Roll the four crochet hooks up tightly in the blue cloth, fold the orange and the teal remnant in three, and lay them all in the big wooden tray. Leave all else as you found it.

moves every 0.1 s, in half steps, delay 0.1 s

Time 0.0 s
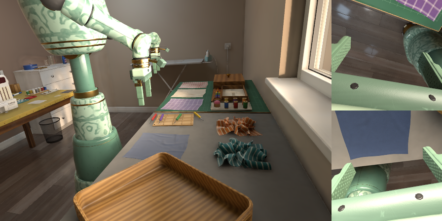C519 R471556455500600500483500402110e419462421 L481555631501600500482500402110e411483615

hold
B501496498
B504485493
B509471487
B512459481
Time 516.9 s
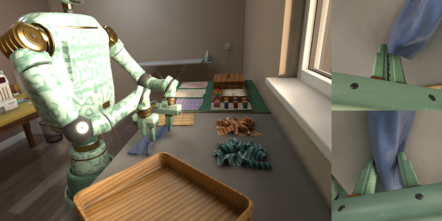C519 R468609473505599511589501454033e415565416 L491606489491598485413500550001e462557561

L492494505
L490494506500504500500
L490496506500506500500
R500500500500500500503 L490498506498506501500
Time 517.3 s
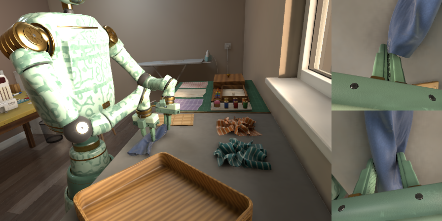C519 R468609473505599511589501454033e415565416 L489605490491598484415500553001e462556563

L490498506498506501500
R500498500499500498497 L490498506
L490500506499502503500
R498500501500500500500 L490500506499502503500
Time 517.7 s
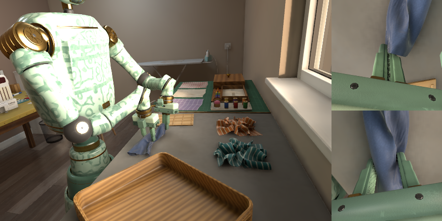C519 R468608473505599511589500454034e415565416 L487605492490598484417500555001e461556565

L490500506500504500500
L488500507
L489500505498502501500
R500498500500500500503 L490502506498502501500
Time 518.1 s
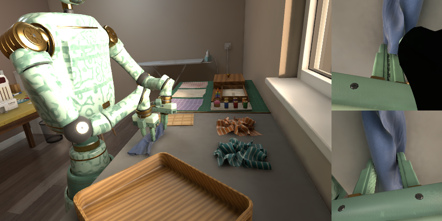C519 R468609473505599511589500454033e415565416 L485605493489598484418500557001e460556567

L490502506
R500500500500500500497 L490500506500502500500e489504505
L489502505
L489502505
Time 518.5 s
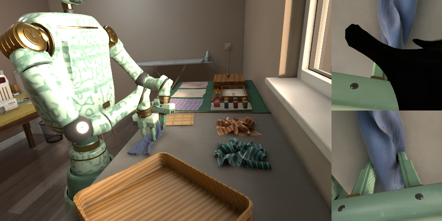C519 R468609473505599511589501454033e415565416 L483605494488598483418500558001e459556568

L490504506
L492504505
L492502503
L494502502
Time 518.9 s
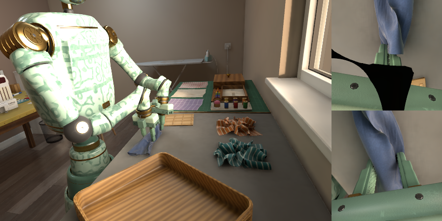C519 R468609473505599511589501454033e415565416 L481606495488598483418500558001e457557570

R500498500500500500503 L496502500
hold
hold
R500500500500500500497
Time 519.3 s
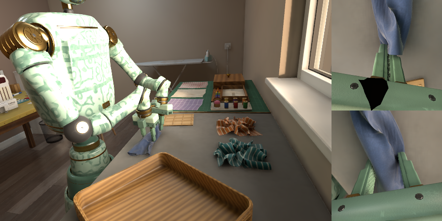C519 R468609473505599511589501454036e415565416 L481607496488598483418500558001e456557570

hold
hold
hold
L500498500500500500510
L500500500500500500507
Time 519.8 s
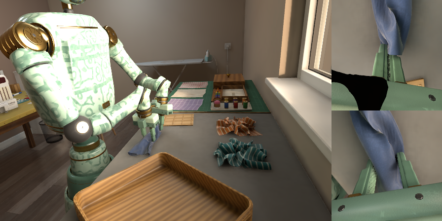C519 R468609473505599511589501454034e415565416 L481607495488598483418500558001e456557570

R497500499500500500503
hold
L498498501500500500505
R500498500500500500497
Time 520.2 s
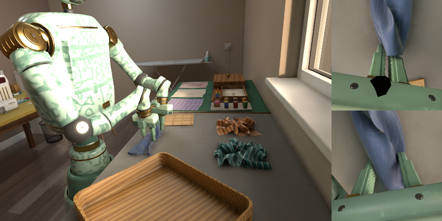C519 R468609473505599511589501454037e415565416 L481607495488598483418500558007e456557570

L500500500
hold
L500500500
L501500502
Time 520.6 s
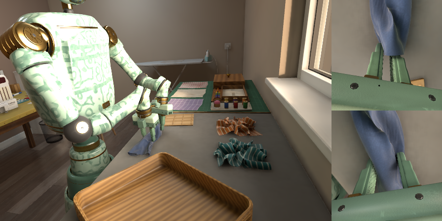C519 R468609473505599511589501454034e415565416 L481607496488598483418500558012e456557570

L502504503
L502506506
R500500500500500500503 L503506508
L503506505
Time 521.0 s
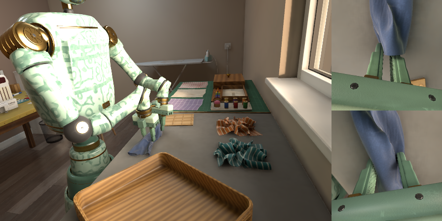C519 R468609473505599511589501454034e415565416 L481608496488598483418500558012e456557570

L502506503
R500500500500500500497 L501502502
hold
hold
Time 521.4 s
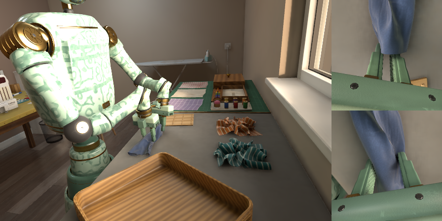C519 R468609473505599511589501454034e415565416 L482609497488598483418500558012e456557571

hold
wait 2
L499500498495500503500
R498498501500500500503 L499500498490500506500
L499500498488500507500
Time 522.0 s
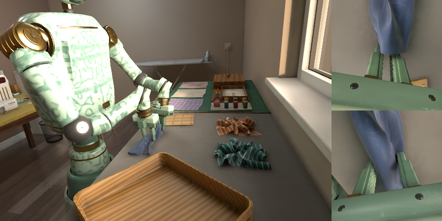C519 R468609473505599511589501454034e415565416 L482609497486597481418500558012e456557571

L499500498488500507500
R499500498500500500497 L496500498486502509500
L496500498488502507496
R500500500 L499500498493500504500
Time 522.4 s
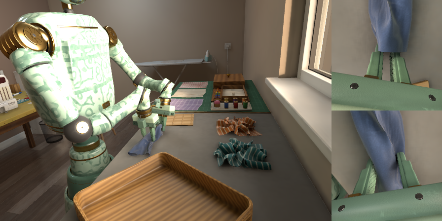C519 R468609473505599511589501454034e415565416 L481609496480594472419500559009e454557573

L503500498498500501494
L503500498
L502500496500500500500
R500498500500500500503
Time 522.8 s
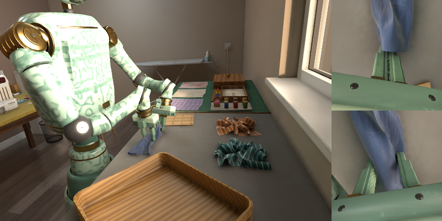C519 R468609473505599511589501454034e415565416 L482609496479593471419500559001e454557573

hold
R500500500500500500497
hold
hold
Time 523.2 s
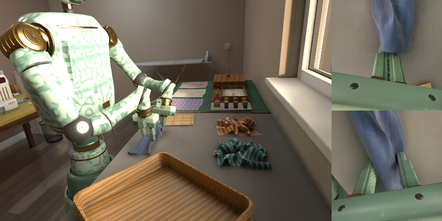C519 R468609473505599511589501454034e415565416 L482609496479593471419500559001e454557573

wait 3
R498498501500500500503 L502498499
L503496498502500499500
L505496497
R499500498500500500497 L507496496503498498500
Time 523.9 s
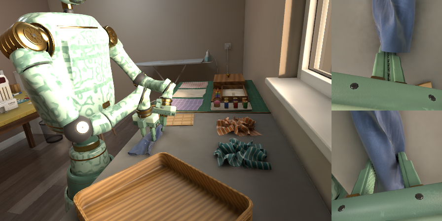C519 R468608474505599511589501454037e415565416 L482609496479594471419500559001e455557573

L507496496
R500500500500500500496 L508496495503500498500
L508496495505500497500
R500500500499500498503 L508498495505500497500
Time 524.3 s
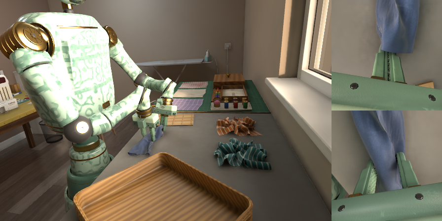C519 R468609473505599511589501454033e415565416 L484608495481594473419500558001e456557571

L508498495505500497500
L508498495505500497500
L508498495505500497500
L508500495505500497500
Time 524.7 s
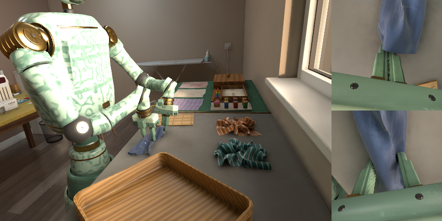C519 R468609473505599510589500454036e415565416 L486608493483596477419500558001e458556569

L507500496
L504498495503500498500
L504498495
L502500496502500499500
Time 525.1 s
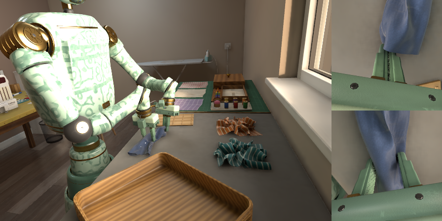C519 R468609473505599510589500454036e415565416 L488608492485597480419500558001e460556566

L502500499
hold
hold
hold
hold
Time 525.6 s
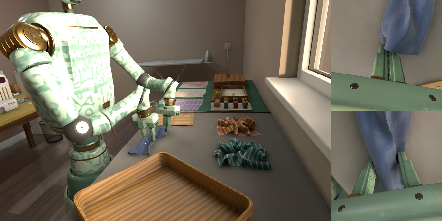C519 R468609473505599510589500454036e415565416 L488608492485597480419500558001e460556566

hold
hold
hold
hold
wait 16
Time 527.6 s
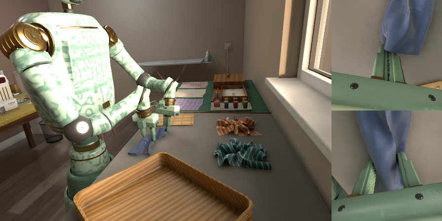C519 R468609473505599510589500454036e415565416 L488608492485597480419500558001e460556566

hold
hold
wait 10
L500500500498500497500
L502500499497498495500
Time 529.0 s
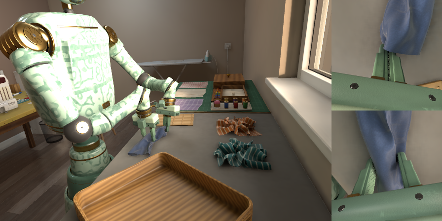C519 R468609473505599510589500454036e415565416 L488608492486597480419500558001e460556566

L503500498496498493500
L505500497494498490500
L507500496493496488500
L507500496494496490500e482510505
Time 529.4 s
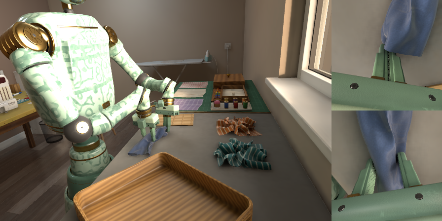C519 R468609473505599510589500454036e415565416 L489608491492597476418507557001e458557567

L505502497494498490500
L507500496494498490500
L505500497494498490500
L505500497493498488500
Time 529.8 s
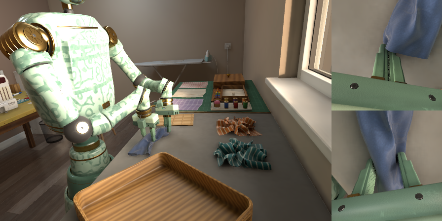C519 R468609473505599510589500454036e415565416 L491608490500596471418516555001e455559569

L505500497493498488500
L507498496494496490500
L507500496494496490500
L505500497494498490500
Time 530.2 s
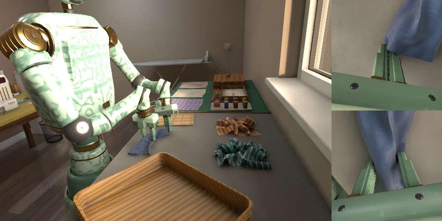C519 R468609473505599510589500454036e415565416 L492608490508594466418525552001e452559570

L505500497494498490500
L502500496495498492500
L502498496496500493500
L502498499497500495500
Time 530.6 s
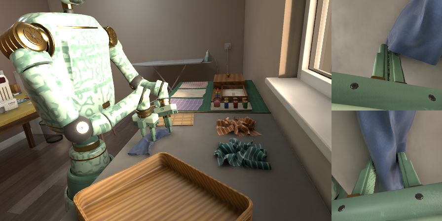C519 R468609473505599510589500454036e415565416 L493608489514592463420533550001e449560572

hold
hold
hold
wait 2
R502492499502500499507
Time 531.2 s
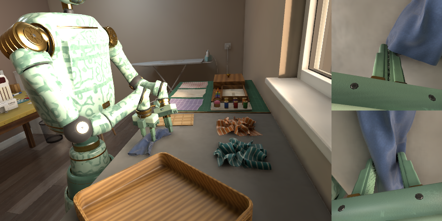C519 R468609473505599510589500454036e415565416 L493608489516591462420535549001e448560573

R504484500502498499509
R504478500
R504472500
R503470498
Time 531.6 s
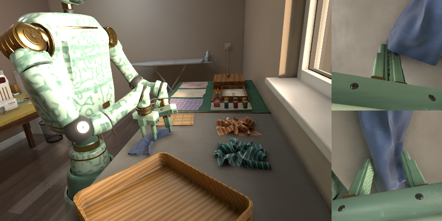C519 R469605473506599511589500455045e416565416 L493608489516591462420534549001e448560572

R503470493500498500500
R506472487498496501500
R506474480498496501497
R506478475
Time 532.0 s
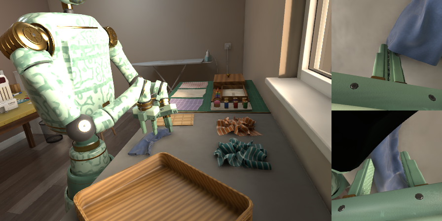C519 R470599471505599511590500457045e418563415 L493608489516591462420535549001e448560572

R506484472498498501497
R505490471498498501500
R503494472498498501500
R502496473498498501500
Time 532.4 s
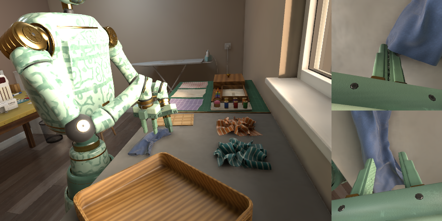C519 R471596465505599510591500458038e419562411 L493608489516591462420535549001e448560572

R502496473498498501497
R502498473498498501500
R502498470498498501497
R501498468498498501500e492498484
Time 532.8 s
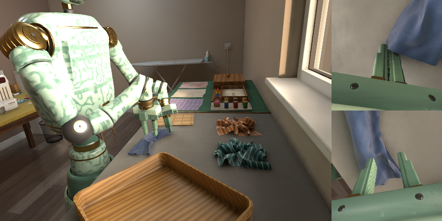C519 R472595459504600509591500459032e419561407 L493608489516591462420535549001e448560572

R500498467498498501500
R499498468
R499498468498498501497
R500500469
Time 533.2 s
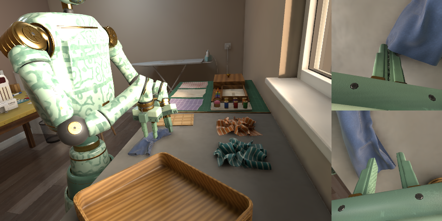C519 R472595452503600508592500460029e417560403 L493608489516591462420535549001e448560572

R500500474
R499500479
R498500485498500501500
hold
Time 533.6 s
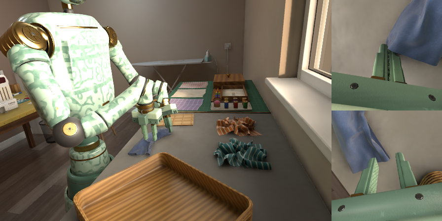C519 R472595447503600508592501461029e416559399 L493608489516591462420534549001e448560572

hold
hold
R497504499499494498497
R494508499497490499500
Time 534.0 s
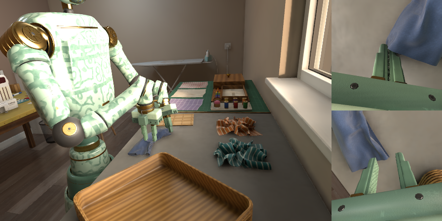C519 R472595446502600507592501462029e416559398 L493608489516591462420534549001e448560572

R492516498496486500500
R491520496496482500500
R491522496496478500500e487510506
R492524495496478500497
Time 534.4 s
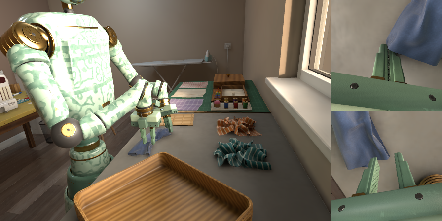C519 R470599446502600504596500473026e415560398 L493608489516591462420534549001e448560572

R493524497497480502500
R494524499496482500500
R494524499497486499500
R496524500497492499500
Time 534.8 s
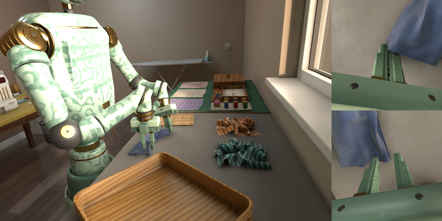C519 R469604445500600501599500487023e413561399 L493608489516591462420534549001e448560572

R497520499497494499500
R499518498
R499514498500498500500
R500510500500498500500
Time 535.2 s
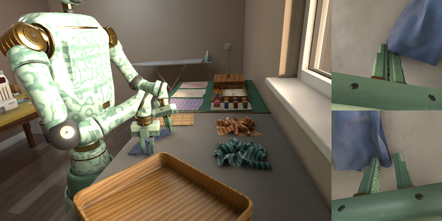C519 R468609445501600500600499491023e412562400 L493608489516591462420534549001e448560572

R498504501500498500500
hold
hold
R500500500
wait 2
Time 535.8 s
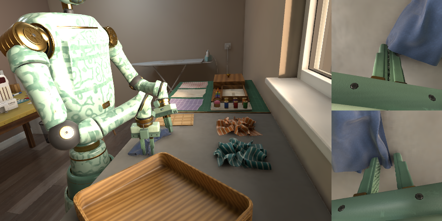C519 R468610445500600500600500492023e411562400 L493608489516591462420534549001e448560572

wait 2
R500500500500500500494
R497500499
R496500500500500500494
R496500500
